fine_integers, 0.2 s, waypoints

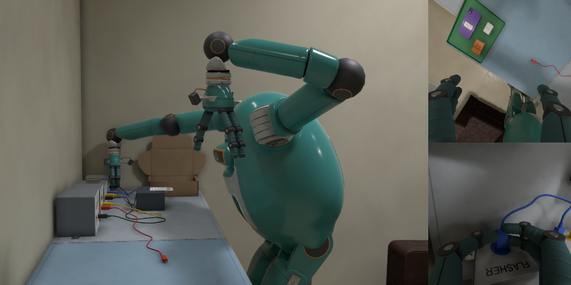R 543 -556 795, 0 25 -97, -13 96 25, 8, tips 0 -10 128, 12 14 129, -12 16 133. L 262 472 1092, 1 0 -100, 50 -87 1, 126, tips 0 75 145, 12 -74 147, -12 -74 147. Base. Camera 451 1601 1224, -16 -98 -10, -99 16 1
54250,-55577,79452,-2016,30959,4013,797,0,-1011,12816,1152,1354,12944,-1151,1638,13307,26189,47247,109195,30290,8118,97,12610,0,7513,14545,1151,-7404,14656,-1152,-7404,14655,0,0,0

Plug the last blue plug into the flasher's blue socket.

54621,-55594,79551,-1873,31137,3976,0,0,834,11172,1152,-650,11783,-1151,-791,11651,26496,47172,109166,30308,8125,51,12610,0,7514,14545,1151,-7404,14656,-1152,-7404,14656,57,-16,11
